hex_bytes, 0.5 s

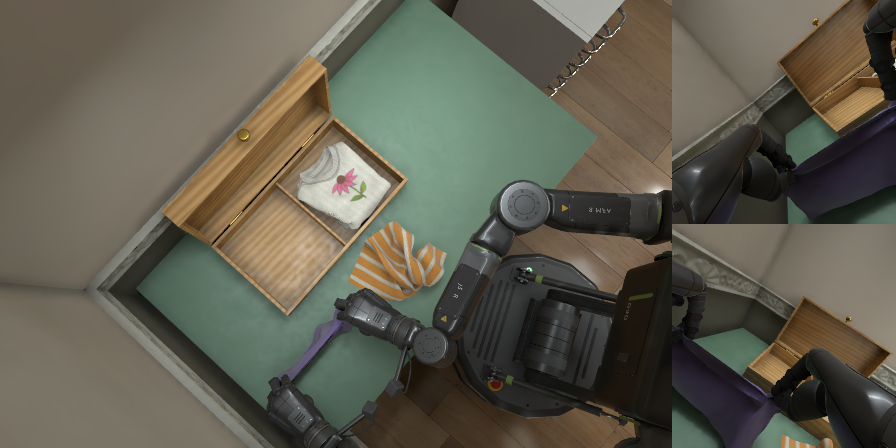R 17 1212 0, -42 90 11, -75 -42 51, 0, tips 15 39 124, 25 47 125, 6 48 124, -10 43 56, -22 42 51. L -105 1219 -140, -35 89 31, 67 46 -58, 0, tips 15 -36 124, 24 -47 125, 6 -47 124, -10 -43 56, -22 -41 51. Base. Camera 2115, 0 99 15, 100 0 0

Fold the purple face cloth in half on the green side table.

8115E88CD7C386476DFFF8008008008008008008008008008008008008008008007FFA158948957FC801FFF800800800800800800800800800800800800800800800800800800
